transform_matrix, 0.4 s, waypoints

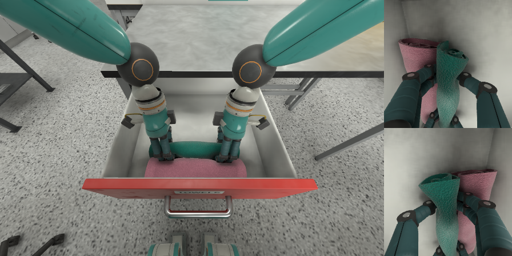R 340 -85 665, -26 10 -96, -97 -1 26, 22, tips 0 -22 145, 12 17 146, -12 18 147. L 343 68 667, -27 -12 -96, 96 0 -27, 18, tips 0 19 145, 12 -16 147, -12 -16 147. Base. Head 0 56. Camera 179 0 1027, 56 0 -83, 0 -100 0
right matrix: -0.021 -0.966 -0.259 0.340 -0.995 -0.006 0.101 -0.085 -0.099 0.260 -0.961 0.665; gripper: 0.022; thumb: 0.000 -0.022 0.145; index: 0.012 0.017 0.146; middle: -0.012 0.018 0.147
left matrix: -0.029 0.964 -0.265 0.343 0.993 -0.002 -0.116 0.068 -0.112 -0.267 -0.957 0.667; gripper: 0.018; thumb: 0.000 0.019 0.145; index: 0.012 -0.016 0.147; middle: -0.012 -0.016 0.147
base: 0.000 0.000 0.000
head: 0.001 0.978

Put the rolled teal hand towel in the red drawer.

right matrix: -0.021 -0.966 -0.257 0.338 -0.995 -0.006 0.101 -0.085 -0.099 0.258 -0.961 0.667; gripper: 0.034; thumb: 0.000 -0.031 0.146; index: 0.012 0.027 0.147; middle: -0.012 0.028 0.147
left matrix: -0.029 0.964 -0.265 0.340 0.993 -0.001 -0.116 0.068 -0.112 -0.266 -0.957 0.669; gripper: 0.030; thumb: 0.000 0.029 0.146; index: 0.012 -0.026 0.147; middle: -0.012 -0.026 0.147
head: 0.002 0.977
